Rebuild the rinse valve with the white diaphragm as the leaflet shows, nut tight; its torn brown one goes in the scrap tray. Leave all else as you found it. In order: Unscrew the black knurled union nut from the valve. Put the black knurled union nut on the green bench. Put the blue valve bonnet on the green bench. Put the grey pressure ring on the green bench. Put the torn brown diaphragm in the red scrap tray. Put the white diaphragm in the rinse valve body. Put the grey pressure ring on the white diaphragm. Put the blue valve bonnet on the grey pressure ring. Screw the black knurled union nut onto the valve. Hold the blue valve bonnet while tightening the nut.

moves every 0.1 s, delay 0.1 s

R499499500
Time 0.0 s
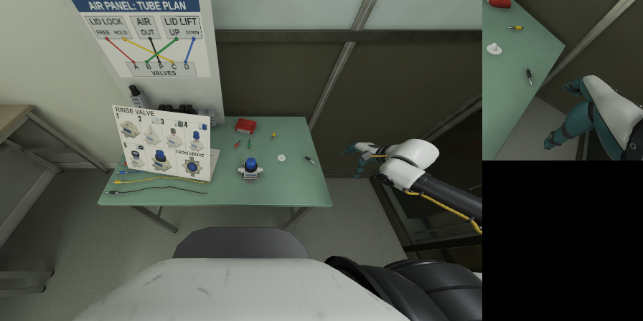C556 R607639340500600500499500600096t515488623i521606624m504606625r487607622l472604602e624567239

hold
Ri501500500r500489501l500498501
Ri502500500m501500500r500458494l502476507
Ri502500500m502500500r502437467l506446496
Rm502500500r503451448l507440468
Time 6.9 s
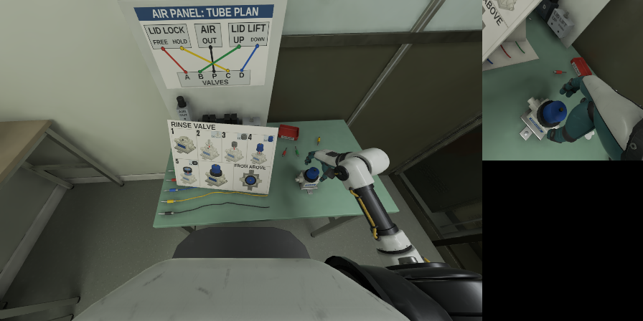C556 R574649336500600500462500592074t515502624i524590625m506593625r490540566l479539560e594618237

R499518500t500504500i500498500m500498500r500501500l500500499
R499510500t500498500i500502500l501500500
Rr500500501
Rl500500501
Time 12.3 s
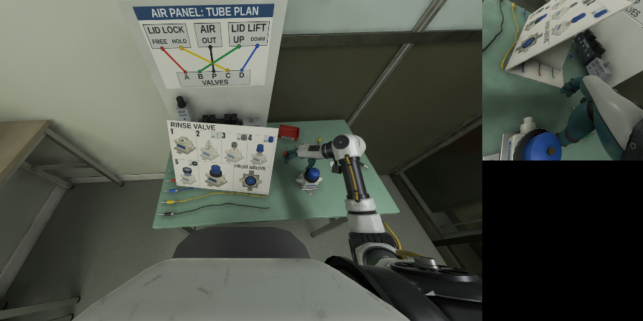C556 R558655345485599501411486544076t504502623i524593626m506594625r490540566l479539559e583623257

R531501472t512490500
R539502495500502499500t505482499
R536501520500502500500t496481499
R516500536t494487499
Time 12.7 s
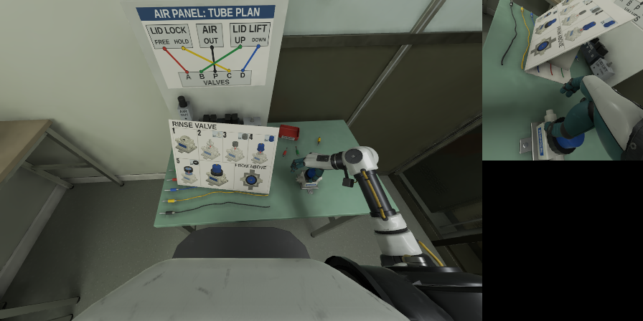C556 R566655336486599502412486546073t526506625i524593626m506594625r490540566l479539559e597616248

R491498540500501500500t493495499
R471497527t492502500
R459497506t493508501
R464497484500501500500t501509501
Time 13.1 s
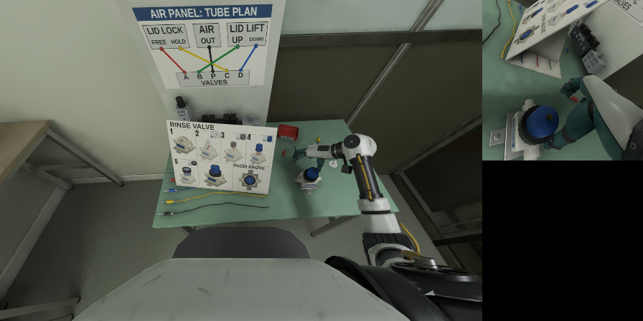C556 R566655348485599502413486548089t512489622i524593626m506594625r490540566l479539559e586619259

R479498465500502500500t509507502
R503499460500503500500t513501501
R526500467t513492501
R539501488499502500500t507485499
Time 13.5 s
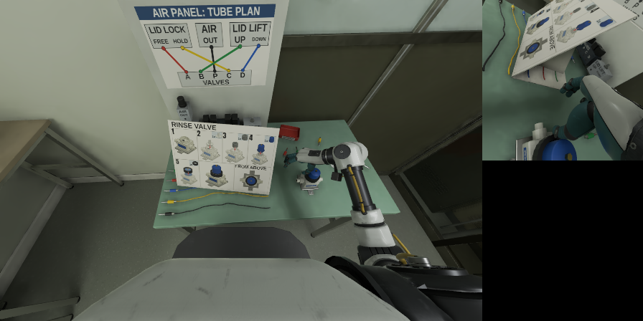C556 R558654339485599503414486548065t512513625i524593626m506594625r490540566l479539559e589621249

R539501514t498484499
R528500524499501498500t494491499
R517501517499501493500t493497500
R507502500499500490500t495501500
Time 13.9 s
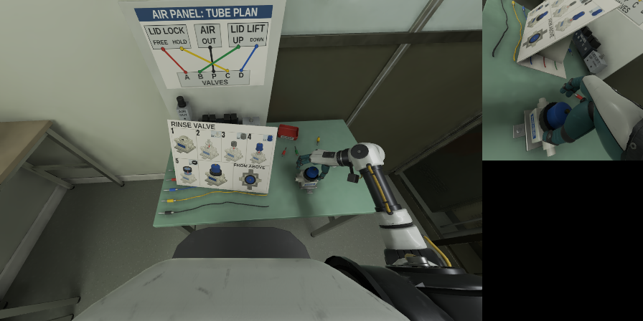C556 R571654341486599502415487550083t520496624i524593626m506594625r490540566l479539559e596615252

R500502485499500489500t497504501
R497501481499500492500t499505501
R498500488499500495500
hold
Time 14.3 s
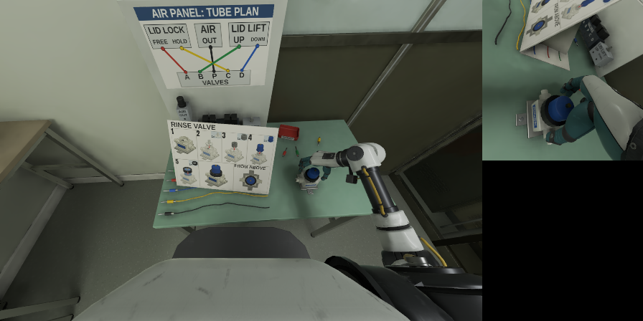C556 R574656337499600500414499551080t515498624i524593626m506594625r490540566l479539559e596616248

hold
hold
hold
Rt500511500i500489500m500488500
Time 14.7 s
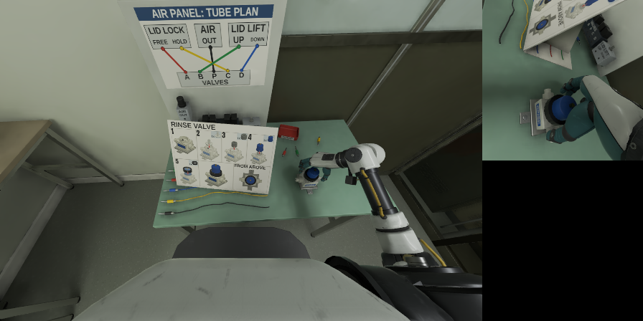C556 R574656336500600500414500551079t515500625i524593626m506594625r490540566l479539559e595616248

hold
Rt500510500i500489500m500488500
Rt500509500i500496500
Rt500503500i500495500m500495500
